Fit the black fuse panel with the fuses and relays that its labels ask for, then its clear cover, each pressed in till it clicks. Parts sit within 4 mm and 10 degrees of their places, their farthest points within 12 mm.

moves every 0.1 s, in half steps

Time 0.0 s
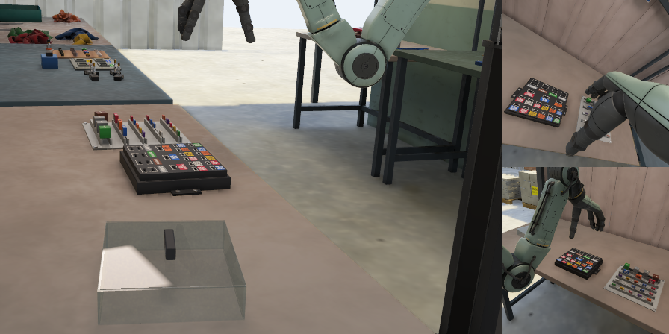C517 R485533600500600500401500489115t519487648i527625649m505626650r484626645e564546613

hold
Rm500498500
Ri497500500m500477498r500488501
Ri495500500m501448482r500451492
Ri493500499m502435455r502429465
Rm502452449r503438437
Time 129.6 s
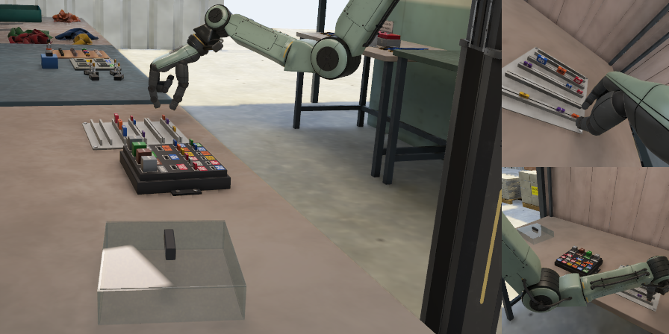C517 R449588676491600499402491485010t520536649i521577650m508552589r486548579e555547642

hold
R498512496t500504500i500497500
R497524492t500506500i500496500
R497528494i500496500
R498522496t500505500i501495500
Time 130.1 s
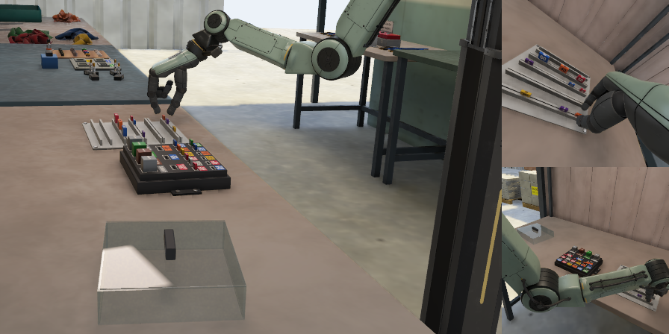C517 R448592675492600499401491485004t520540649i521574650m508552589r486548579e555547641

R500514498t500505500i501495500
R500508500t500505500
Rt500505500i500495500
Rt500505500i500496500
Rt499505500i500495500
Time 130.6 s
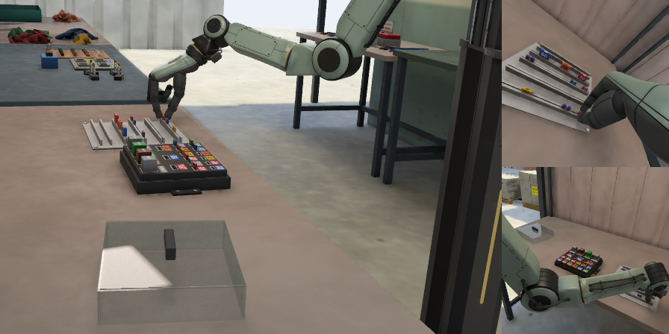C517 R448594675491600499401491485000t520546649i522568651m508552589r486548579e555547641

Rt500505498i501496498
Rt501511496i502490496m500500496r500501497
Rt502515494i503485494r500500496
hold
Rt501515495m500500496r500500497
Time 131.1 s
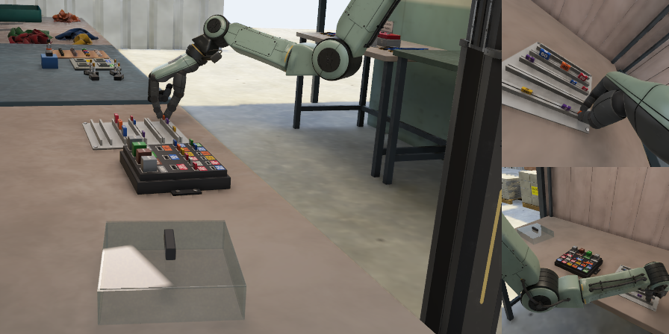C517 R448594675491600499401491485000t520548649i523567650m508553586r486548576e555547641

R500496500m500500496r500500497
R500482500r500500497
R502466496t502514495m500500496r500501497
R508452475r500501497
R517448449500498500500
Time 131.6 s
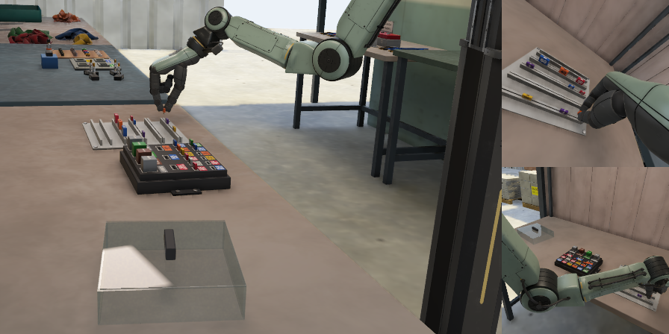C517 R449587672491600499401491485000t520548649i523567650m508553580r486549571e556548640

R525462424m500500497r500501497
R531482405
R534496397498500502500
R534500399m500501498r500502499
R534500399
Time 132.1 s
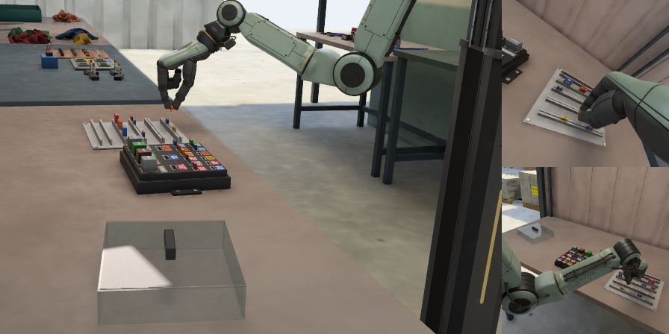C517 R457582648490599499402490485000t520548649i523567650m508553577r486551568e568554628

R534500399498498500500
R534502399
R534502399
R534500399498498502500
R534500399
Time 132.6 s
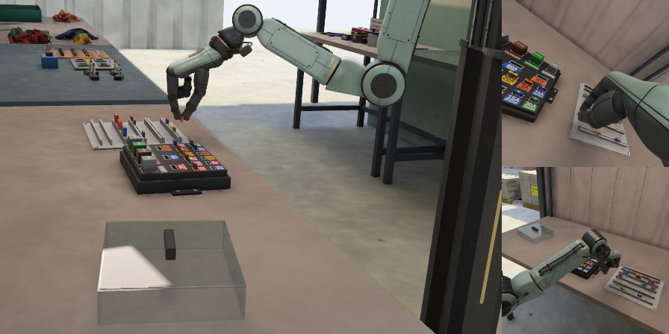C517 R466582620489599498402489484000t520549649i523567650m508554576r486552568e581557619

R534500399
R534500399
R534502399
R532502401498498502500
R531508410
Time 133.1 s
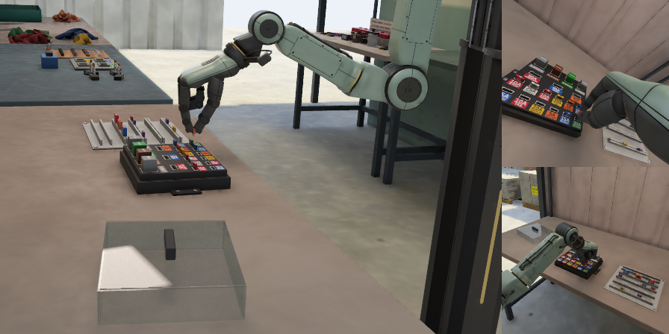C517 R475582592488599498402488483000t520549649i523567650m508554576r486552568e591558616

R525514424
R517522451
R506524480
R500516496
hold
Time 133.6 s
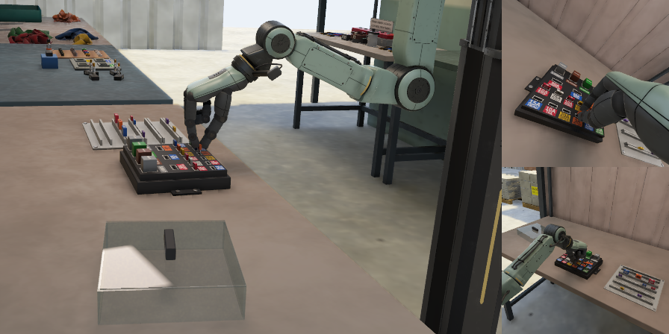C517 R479587580488599497402488483000t520549649i523567650m508554576r486552568e593558617

hold
Rt503514495
R500500500498500502500
R502500500497498510500
R504502502496496518500
